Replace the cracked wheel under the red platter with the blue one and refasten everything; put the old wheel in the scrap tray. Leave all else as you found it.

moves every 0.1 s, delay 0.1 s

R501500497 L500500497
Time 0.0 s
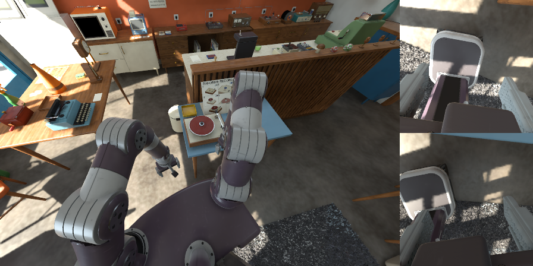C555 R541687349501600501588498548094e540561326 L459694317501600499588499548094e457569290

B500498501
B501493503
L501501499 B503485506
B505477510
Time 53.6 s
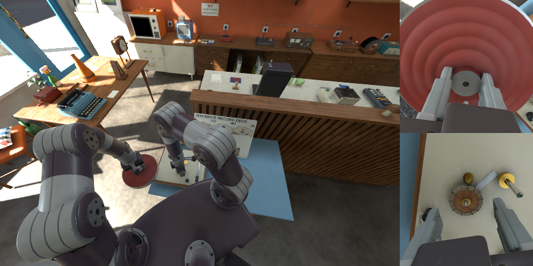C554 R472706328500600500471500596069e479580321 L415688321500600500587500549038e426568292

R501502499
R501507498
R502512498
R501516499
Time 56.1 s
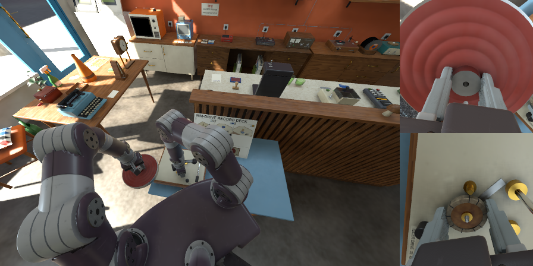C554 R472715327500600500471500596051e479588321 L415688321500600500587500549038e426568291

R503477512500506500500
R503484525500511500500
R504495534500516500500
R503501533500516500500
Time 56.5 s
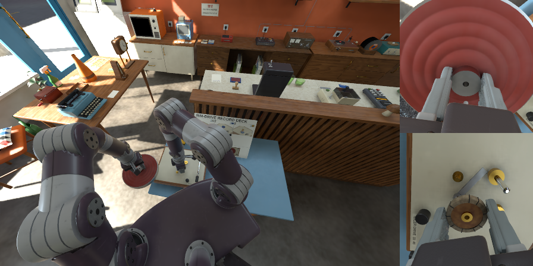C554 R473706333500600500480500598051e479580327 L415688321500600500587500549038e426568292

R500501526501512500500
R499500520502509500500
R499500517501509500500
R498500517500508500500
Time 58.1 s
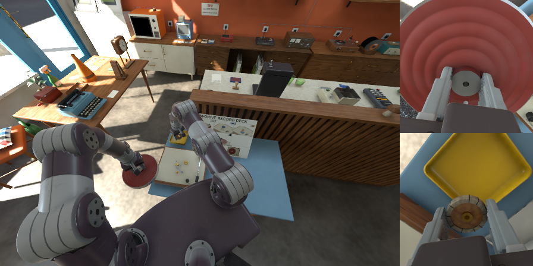C554 R462711396496600506574499567051e488603350 L415688321500600500587500549038e426568291

hold
hold
hold
R502504501501500500500
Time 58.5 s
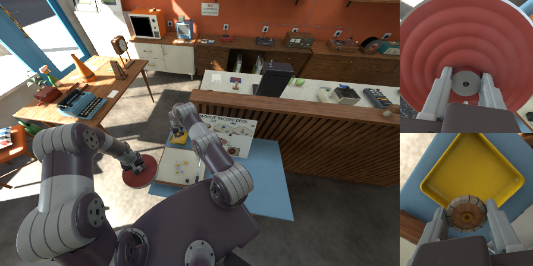C554 R461712400495600508578499563051e488606350 L415688321500600500587500549038e426568291

R503510503
R505519504501500501500
R505526505502500501500
R504529503502500501500
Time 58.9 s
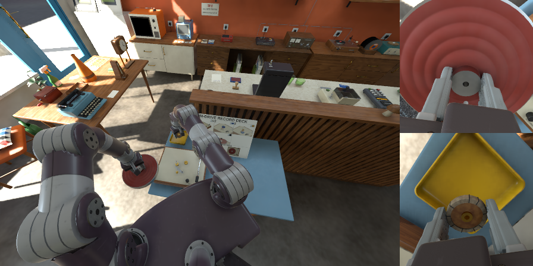C554 R462716401495599509578498563051e489611351 L415688321500600500587500549038e426568291

R502528500
R501521499
R500513498
R500506499
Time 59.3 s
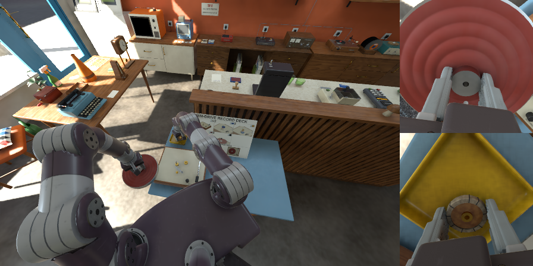C554 R463728402494599510578498563051e490623351 L415688321500600500587500549038e426568291

R500503499
hold
R501499498500500500512
hold
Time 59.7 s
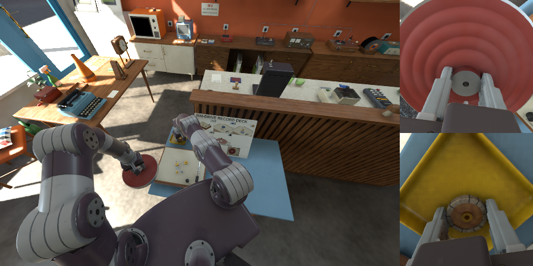C554 R463730402494599510578498563051e490626350 L415688321500600500587500549038e426568291

hold
hold
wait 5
R501498498
hold
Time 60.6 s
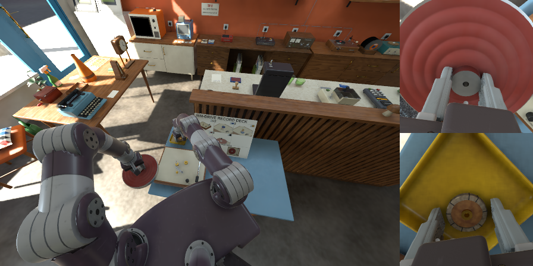C554 R463730402494599510578498563063e490626350 L415688321500600500587500549038e426568291

hold
hold
R501490499
R501479498500500500509
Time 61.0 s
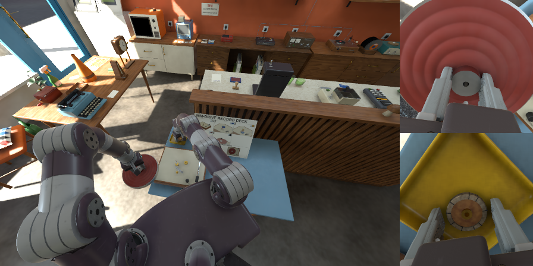C554 R463730402494599510578498563063e490625350 L415688321500600500587500549038e426568291

R503462496499500499500
R506447493497499498500
R509438489494498497500
R512437486493498496500
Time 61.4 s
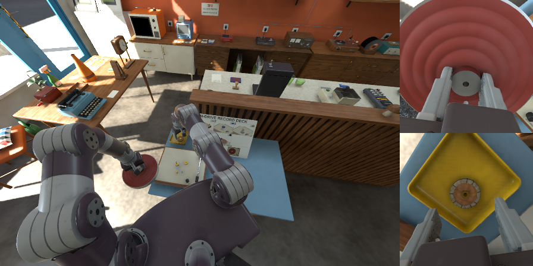C554 R465713400496600508577498563072e490609351 L415688321500600500587500549038e426568291

R515438483494498496500
R519444480495497497500
R524462474497496498500
R529481468498494499500
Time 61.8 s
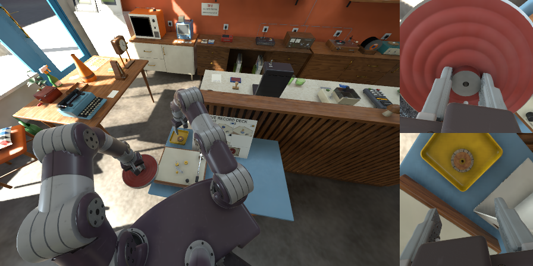C554 R471689393499600501575500566072e493585348 L415688321500600500587500549038e426568291

R536499460499493500500
R542509456499492500500
R545513453499492499500
R545514452499492499500
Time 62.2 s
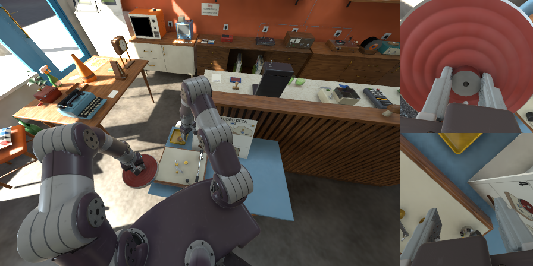C554 R486690376499600501567500574072e499572344 L415688321500600500587500549038e426568291

R545514451499492499500
R545514451499492500500
R544514452500491500500
R544515453500491500500
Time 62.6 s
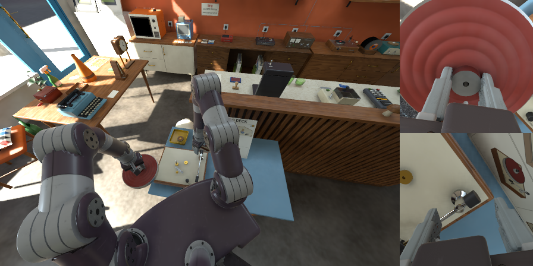C554 R505696356500600500558500581072e507569345 L415688321500600500587500549038e426568291

R543515452499492500500
R544514452499492499500
R542514451500492499500
R540514450500492499500
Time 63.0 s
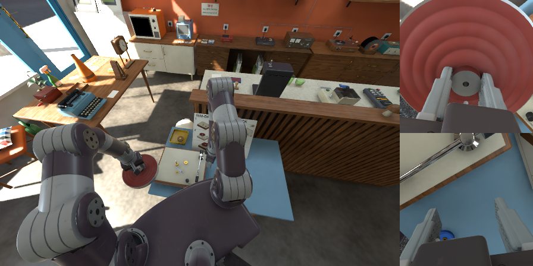C554 R523702336499600500547501588072e520576350 L415688321500600500587500549038e426568291

R539515448500492499500
R537516446500492499500
R534515447500492499500
R530514451500493499500
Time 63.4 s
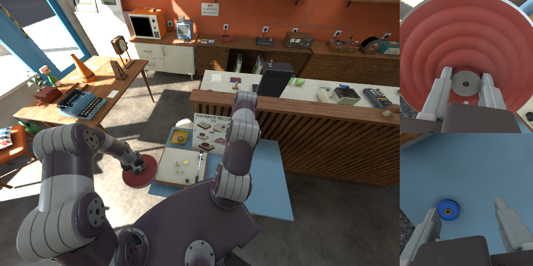C554 R538709314499600500537500593072e547592352 L415688321500600500587500548038e425568291

R522510462500495499500e568519448 Le500499501
R514506475500496499500
R506503488
R502501496
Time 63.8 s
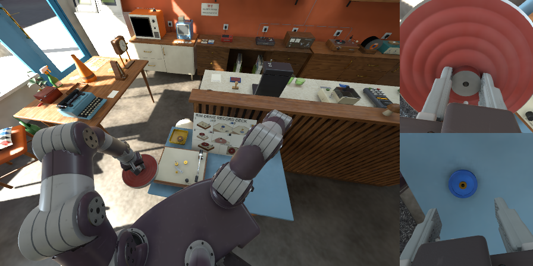C554 R545712301499600500529500596072e575602334 L415688321500600500587500548038e425568292

hold
hold
hold
hold
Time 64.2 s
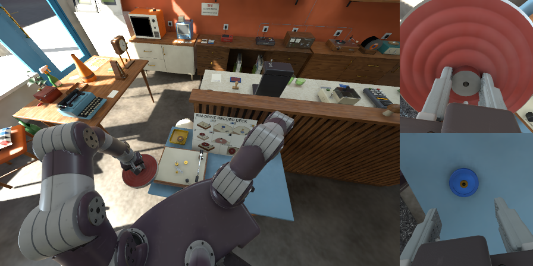C554 R546713301500600500529500596072e577602332 L415688321500600500587500549038e425568292

R498505499
R496513500
R493522500
R492529500
